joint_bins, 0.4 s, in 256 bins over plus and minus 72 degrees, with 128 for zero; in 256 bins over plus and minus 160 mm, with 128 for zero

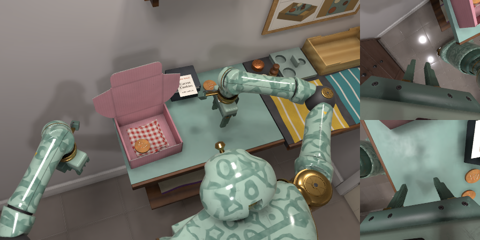R joints 107 49 -85 110 132 -114 17, 501 -210 101, 2 4 -100, 99 -13 1, 69. L joints 111 62 -84 107 140 -125 39, 499 320 135, 0 0 -100, -77 -64 0, 24. Torso joints 208. Base. Camera 2 253 1145, 44 -27 -86, -44 -90 5

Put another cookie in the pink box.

125 120 131 84 121 132 121 175 128 128 128 128 128 128 128 55 128 128 128 128
